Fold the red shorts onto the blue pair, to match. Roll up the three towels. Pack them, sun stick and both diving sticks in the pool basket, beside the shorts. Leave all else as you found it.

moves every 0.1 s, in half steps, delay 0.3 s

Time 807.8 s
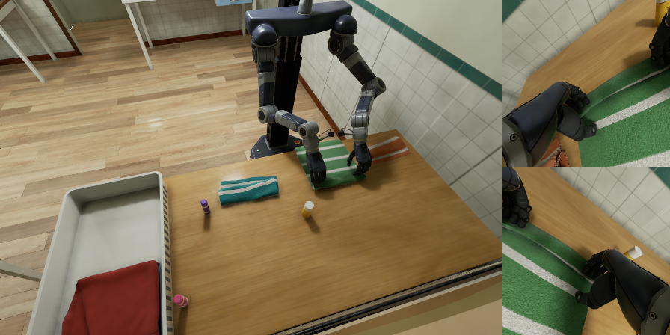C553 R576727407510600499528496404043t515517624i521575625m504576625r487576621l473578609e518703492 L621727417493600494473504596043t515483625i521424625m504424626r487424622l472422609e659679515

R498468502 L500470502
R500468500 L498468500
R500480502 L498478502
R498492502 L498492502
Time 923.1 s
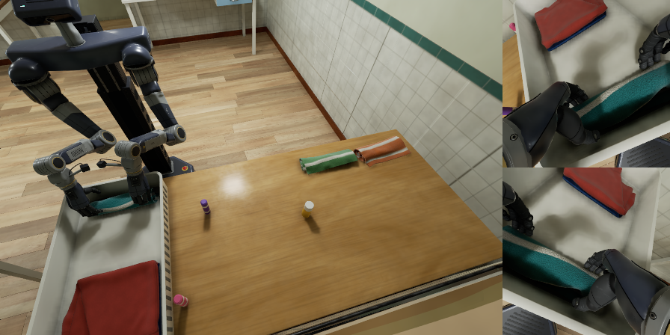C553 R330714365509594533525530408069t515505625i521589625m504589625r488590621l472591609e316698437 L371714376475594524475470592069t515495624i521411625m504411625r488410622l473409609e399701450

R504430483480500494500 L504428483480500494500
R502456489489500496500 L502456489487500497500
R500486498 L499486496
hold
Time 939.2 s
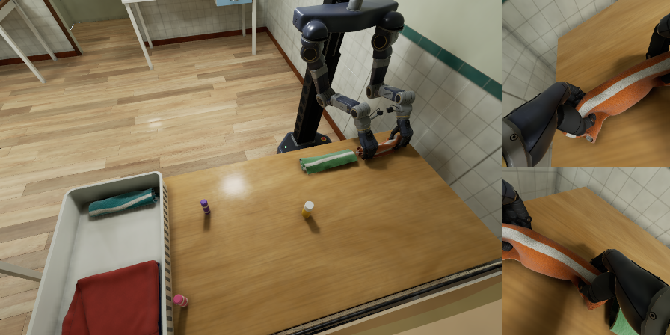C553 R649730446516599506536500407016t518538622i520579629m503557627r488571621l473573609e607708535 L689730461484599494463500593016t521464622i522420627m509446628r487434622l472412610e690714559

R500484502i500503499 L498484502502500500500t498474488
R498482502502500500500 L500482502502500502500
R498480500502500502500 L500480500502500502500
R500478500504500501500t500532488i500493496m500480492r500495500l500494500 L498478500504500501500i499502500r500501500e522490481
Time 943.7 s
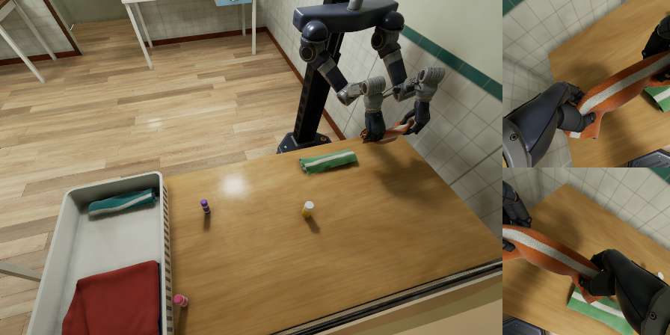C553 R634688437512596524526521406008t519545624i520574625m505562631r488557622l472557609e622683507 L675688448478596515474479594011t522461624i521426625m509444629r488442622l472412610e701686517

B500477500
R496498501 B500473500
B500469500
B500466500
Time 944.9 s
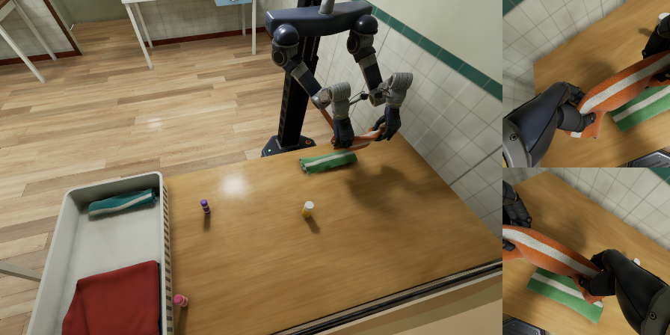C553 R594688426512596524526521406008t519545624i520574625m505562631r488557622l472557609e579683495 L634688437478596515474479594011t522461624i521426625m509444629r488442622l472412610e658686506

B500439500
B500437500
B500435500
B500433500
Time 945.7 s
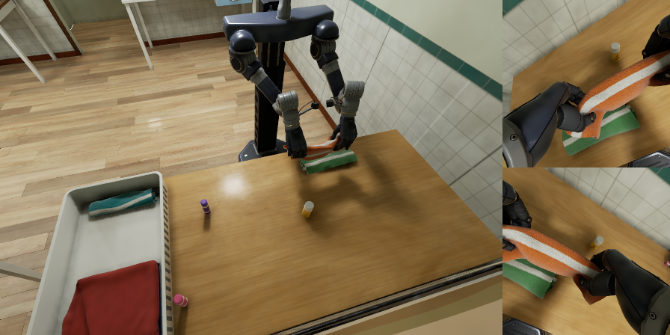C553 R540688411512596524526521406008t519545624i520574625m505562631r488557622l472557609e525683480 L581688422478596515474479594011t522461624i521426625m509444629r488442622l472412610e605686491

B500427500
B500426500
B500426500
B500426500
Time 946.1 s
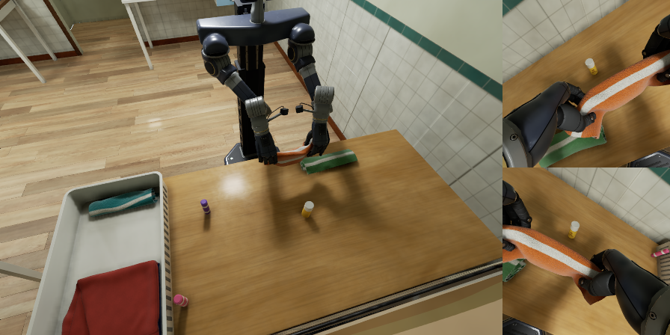C553 R510688402512596524526521406008t519545624i520574625m505562631r488557622l472557609e495683471 L551688413478596515474479594011t522461624i521426625m509444629r488442622l472412610e574686482

B500426500
B500426500
B500427500
B500428500
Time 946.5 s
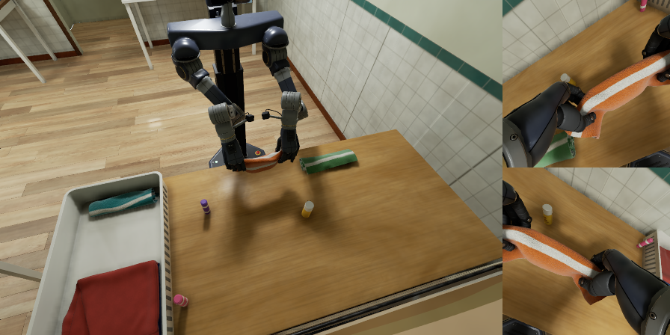C553 R477688394512596524526521406008t519545624i520574625m505562631r488557622l472557609e462683463 L518688405478596515474479594011t522461624i521426625m509444629r488442622l472412610e541686473

B499428500
B499429500
B500431500
B501432500
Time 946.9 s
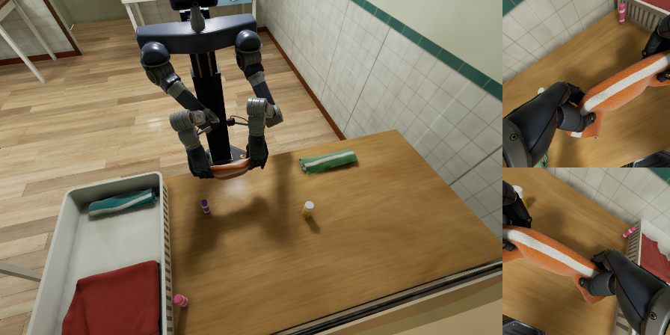C553 R446688385512596524526521406008t519545624i520574625m505562631r488557622l472557609e431683454 L487688396478596515474479594011t522461624i521426625m509444629r488442622l472412610e510686465

B500434500
B500436500
B500438500
B500440500
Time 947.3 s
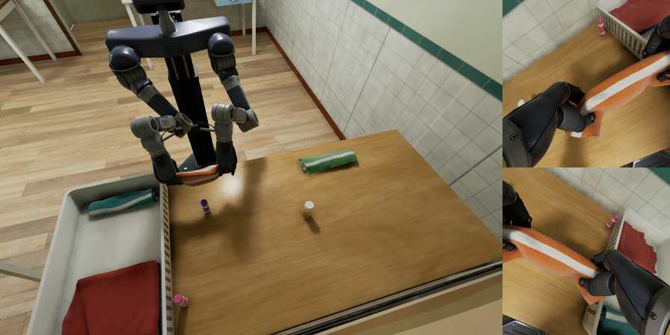C553 R416688377512596524526521406008t519545624i520574625m505562631r488557622l472557609e402683446 L457688388478596515474479594011t522461624i521426625m509444629r488442622l472412610e481686457

B500442500
B500445500
B500448500
B500451499
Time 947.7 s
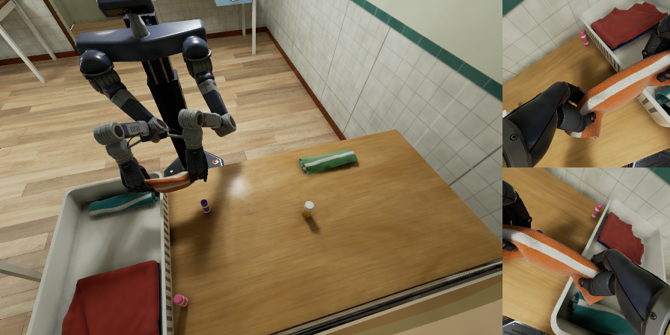C553 R389688370512596524526521406008t519545624i520574625m505562631r488557622l472557609e376683439 L430688381478596515474479594011t522461624i521426625m509444629r488442622l472412610e455686450

B500453500
B500457500
B500460500
B500464500
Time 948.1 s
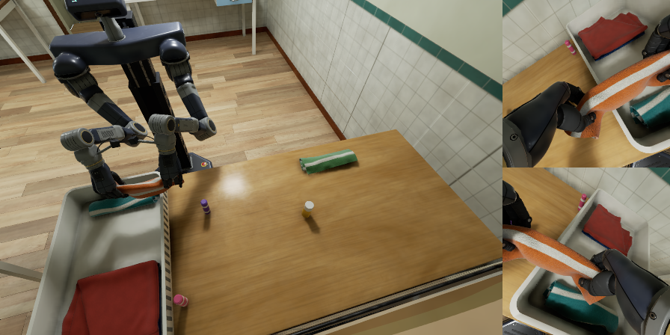C553 R367688363512596524526521406008t519545624i520574625m505562631r488557622l472557609e354683433 L408688374478596515474479594011t522461624i521426625m509444629r488442622l472412610e433686444

B500467500
B500471500
B500474500
B500478500
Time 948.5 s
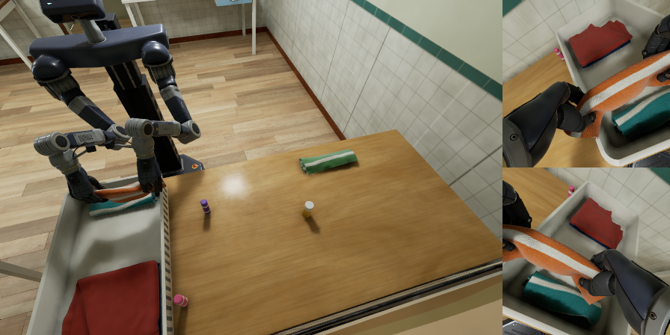C553 R350688359512596524526521406008t519545624i520574625m505562631r488557622l472557609e338683428 L391688370478596515474479594011t522461624i521426625m509444629r488442622l472412610e417686439

B500482500
B500486500
B500490500
B500494500
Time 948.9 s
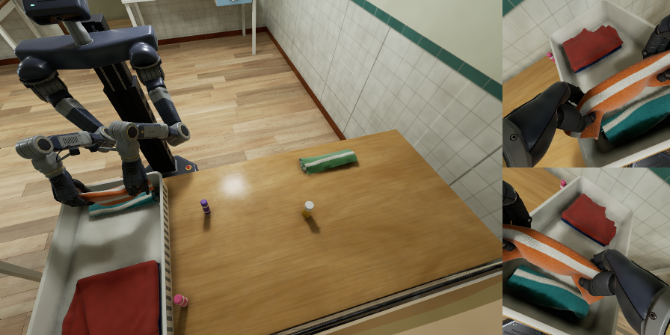C553 R340688356512596524526521406008t519545624i520574625m505562631r488557622l472557609e328683426 L381688367478596515474479594011t522461624i521426625m509444629r488442622l472412610e407686437

hold
hold
hold
R496522499 L496522499
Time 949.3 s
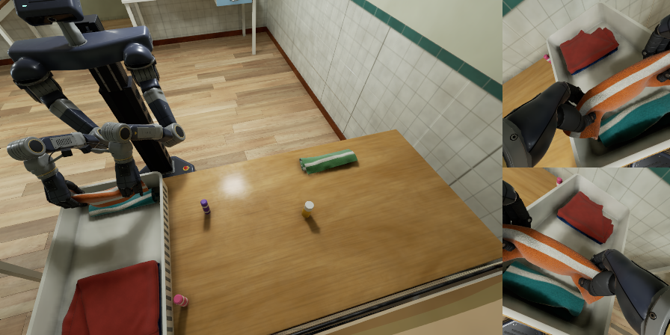C553 R336688355512596524526521406008t519545624i520574625m505562631r488557622l472557609e325683425 L377688366478596515474479594011t522461624i521426625m509444629r488442622l472412610e404686436

R489546494502500502500 L489546494502500502500
R488554492504500501500 L487554495504500501500
R490552492504500501500 L489550494
R495548495 L493548495502500502500
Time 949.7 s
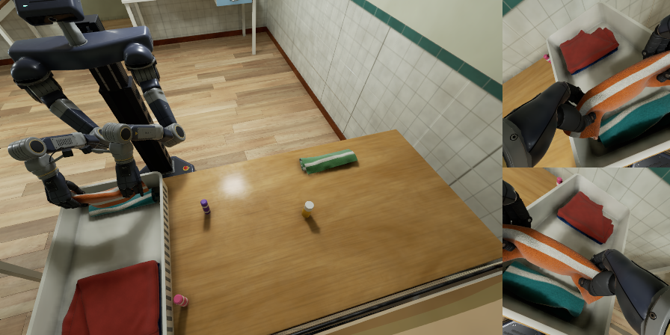C553 R336692355511596524526521406008t519545624i520574625m505562631r488557622l472557609e324686426 L377692365478596516474479594011t522461624i521426625m509444629r488442622l472412610e403689437

R497544497502502500500 L498546498504500501500
R500544498504502501500 L500544498
R500542498 L500542498502498502500
R500540498502500500500 L501540496502498502500
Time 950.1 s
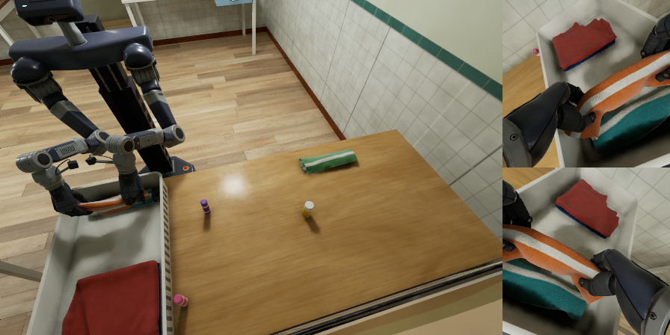C553 R334703353510596527526524406008t519545624i520574625m505562631r488557622l472557609e321690428 L375703364477596518475476594011t522461624i521426625m509444629r488442622l472412610e402693441

R499538496502500500500 L502538498502500502500
R499534496502500502500 L500534498502500502500
R499528496502500502500 L500530498504500499500
R499526496 L501524496
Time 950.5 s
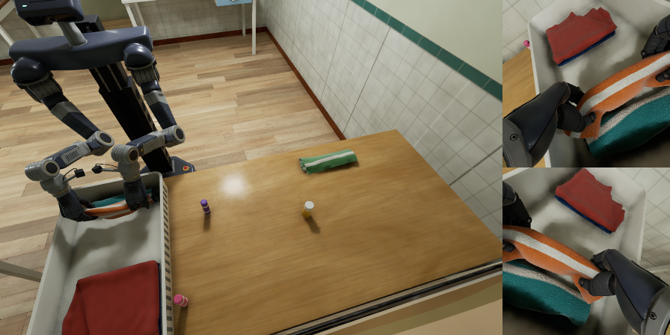C553 R335713352510595529526526407008t519545624i520574625m505562631r488557622l472557609e319693429 L375713363476595520474474593011t522461624i521426625m509444629r488442622l472412610e400696443

R499522496502502500500 L501522496502500502500
R501518496e503496497 L499518496
R501516496502500500500 L501516496
R503514493 L503514493
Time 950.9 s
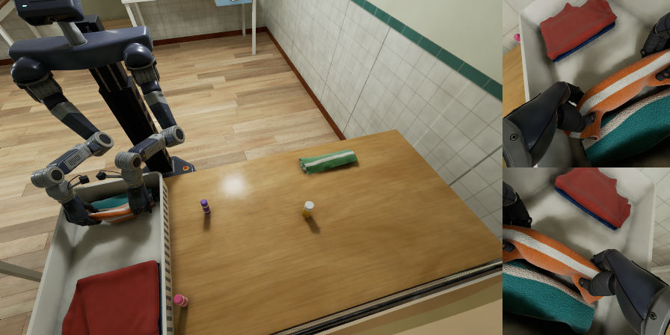C553 R335720351509595531525528407008t519545624i520574625m505562631r488557622l472557609e317694429 L376720362476595522475472593011t522461624i521426625m509444629r488442622l472412610e400697444

R500512492 L502514491
R502512491 L502510489
R502512489 L502510491
R502510489 L502510489
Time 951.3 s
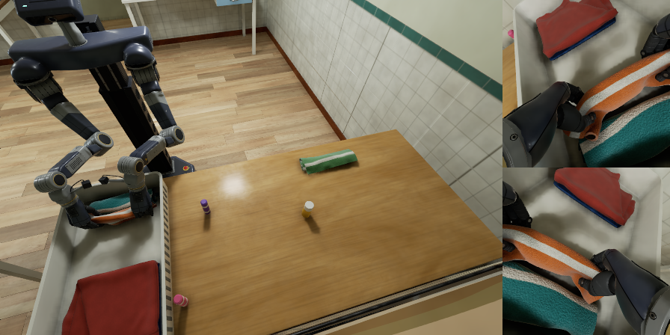C553 R335724349509594532526529408008t519545624i520574625m505562631r488557622l472557609e318694428 L376724360475594523475471592011t522461624i521426625m509444629r488442622l472412610e399697444

R502508491 L502510489
R502508491498502500500 L502508491
R502508489 L502508491498498498500
R502508489498500500500 L502506491
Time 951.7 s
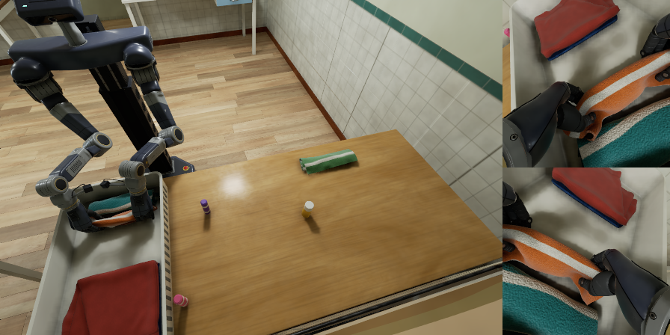C553 R336726346509594532526529408008t519545624i520574625m505562631r488557622l472557609e317693427 L377726357475594523475471592011t522461624i521426625m509444629r488442622l472412610e399696443

R502508491 L502508491
R501506496 L501504494
R498506498 L500502498500500500500
hold
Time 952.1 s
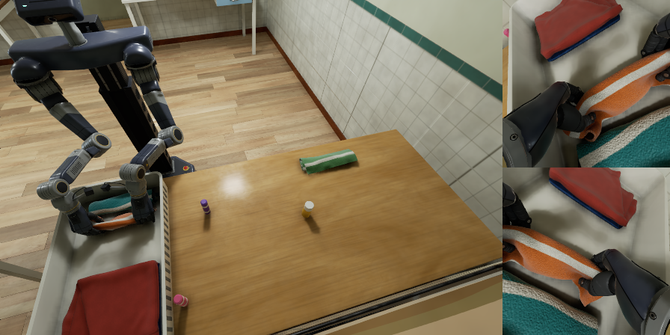C553 R337728344509595531525528407008t519545623i520574625m505562631r488557622l472557609e317692426 L377728355476595522474472593011t522461624i521426625m509444629r488442622l472412610e399695442

hold
R498508498498500500500i500496499m499482492l500501500 L500504498500500500500t497474487m495514493
R495512495t498512494i500501500m499488494r499508501l499508502 L499504496t496487494i499498500m495507495r500494501l500498499
R494512499502500500500t496481502i501510501m499512497r499520501l498521502 L500502498502500500500t494515502i500489501m497488498r499481502l500497499
R495510503504500501500t497466502i501515500m500523496r500531500l499528500 L500502502504500499500t495536502i501484501m500469497r498469500l501497499
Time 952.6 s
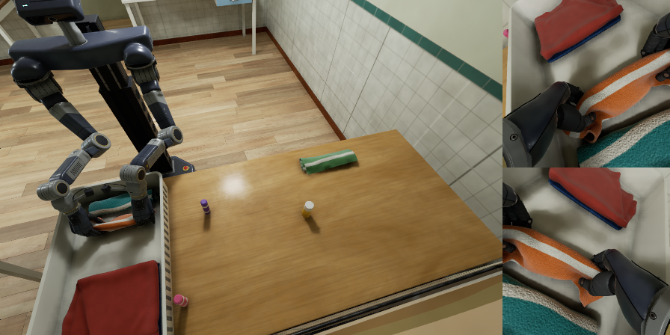C553 R337728343510595531525528407008t519545623i520574625m505561631r488557622l472557609e317692425 L377728354476595522475472593011t522461623i521426625m509444629r488442622l472412610e398695441

R495506505505500503500t495458501i501514500m500527498r501523499l502523497 L499500504504500501500t495540501i501487500m500471497r500475499l500494498
R496506509507500503500t497468498i500512499m501521498r501516499l502514497 L496502509504500501500t498528499i500489500m500477497r501481498
R496508511t499486498i500508499m501517497r500512499l502506498 L496506511t499510499i500496499m500483497r501486498l500498499
R496508511t500497499m501519497r500513499l500505498 L498506509t500501500i500499500m500485498r501488499e507500505
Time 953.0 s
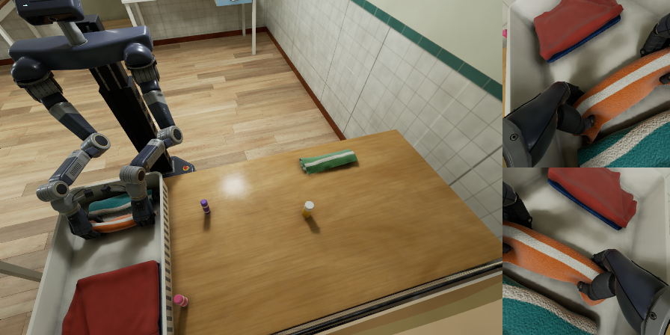C553 R336728343509595531525528407042t516522626i521584626m504574626r487577622l470583611e317692425 L377728354476594523475471592047t516482625i521414626m504425627r487422623l473410609e398694440

R496508511m500516498r500513499 L498504509t500498500i500501500m500488499r500490499
R496508511r499512499 L498504509i500501500
R498508511i500498501m500508501r499510499 L496504509
R498506509i500497501m500505502r499508500 L498502509m500497501r499497500
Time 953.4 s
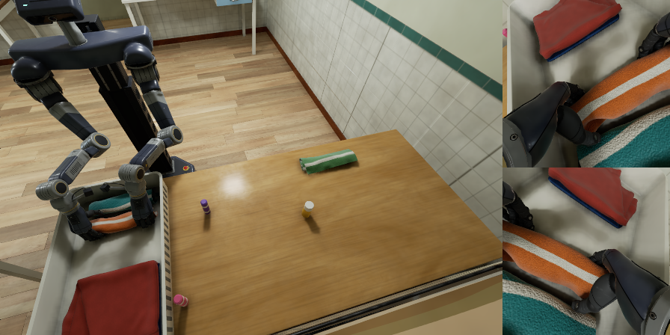C553 R336727345509594532525529408077t515502624i521594625m505593623r488589621l473591609e317692426 L377727356476594523475471592077t515499624i521408625m504406623r488408621l472407608e399694441

R497502507i500497500m500503502 L497500507m500500502r499499501
R497500507i500498500m499501502r499503500 L497496507m500502502r500501501
R499496506502498500500m499499502r499500500 L497492507m499504502r500505501
R499492506500498498500m499497502r500497501 L497488505498500500500m499505502r500505501
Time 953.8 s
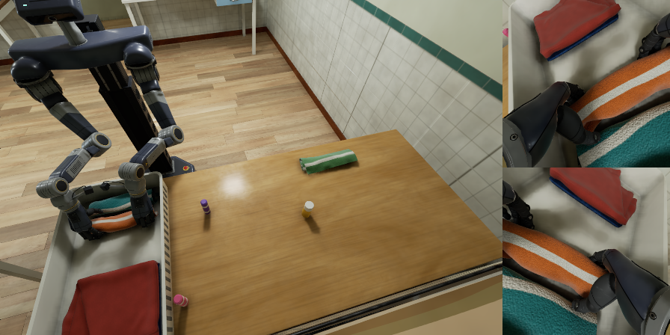C553 R335727346509594532525529408078t515502624i521593626m505598623r488597621l473590609e317693427 L377727357476594523475471592078t515498624i521409625m504401623r488402620l472407608e399695442

R499486506498500498500m499496501r500494501 L498482502496500499500m500505501r500504500
R499478504496500499500m500495500r500494501 L500480502496500499500r500502500
R498474500493500497500m500496500r500496500 L500474500494500499500
R500468498491500498500m500497500 L500468500491500498500
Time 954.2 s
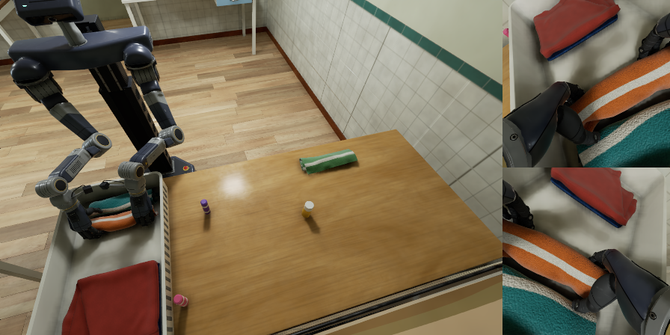C553 R335726346509594532526529408077t515502624i521591625m504597626r487597621l473590609e317693427 L376725358476594523475471592075t515498624i521409625m503406626r487407622l472407608e400695443

R500460502491500498500 L498460500491500498500
R498452502491500498500 L498452502491500498500
R499444504491500496500 L499442504489500496500
R499436504489500496500e516486499 L499436504489500496500m500501499
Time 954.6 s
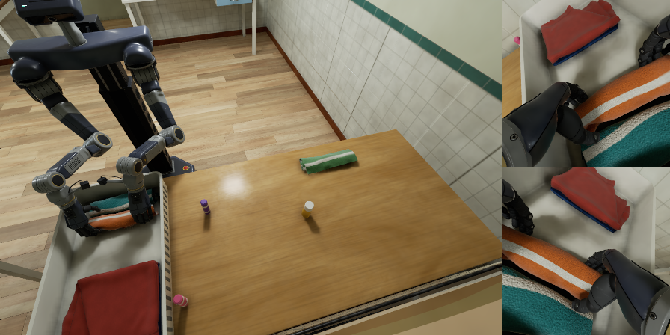C553 R336719346510596526526523406075t515502624i521591625m504592626r487592622l473590609e318693428 L377719357477596518474477594074t515498624i521409625m504408626r488408622l472407608e400695442

R499430504489500496500 L499430504489500498500
R497430505491500498500 L499430504491500498500
R497456503 L498456502
L497486503
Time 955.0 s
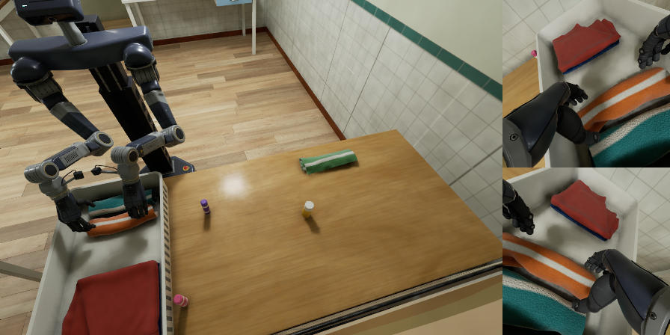C553 R336706346513597519526515405075t515502624i521591625m504592626r487592622l473590609e321690428 L377706357479597510474485595074t515498624i521409625m504409625r488408622l472407608e402693441

L498498500500500500500
R500500502 L498500500
L498500502
R498498502 B500502500
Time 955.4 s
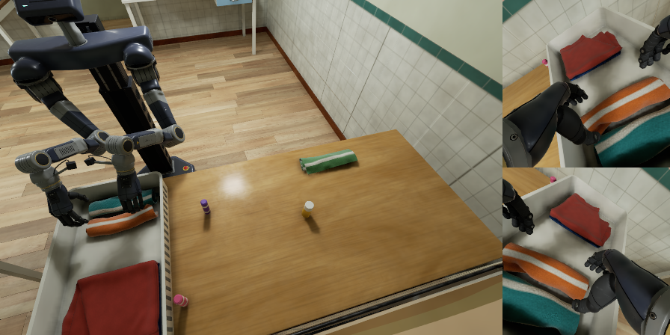C553 R335699346513598516526512404075t515502624i521591625m504592626r487592622l473590609e321689426 L377698357480598507474488596074t515498624i521409625m504409625r488408622l472407608e402691439

B500506500
B500511500
B499516500
B499521500
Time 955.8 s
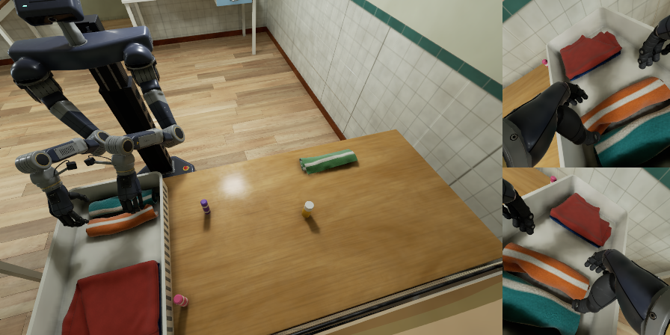C553 R336699346514598516526512404075t515502624i521591625m504592626r487592622l473590609e323688427 L377698357480598507474488596074t515498624i521409625m504409625r488408622l472407608e403691439

B499525500
B499529500
B499533500
B499537500
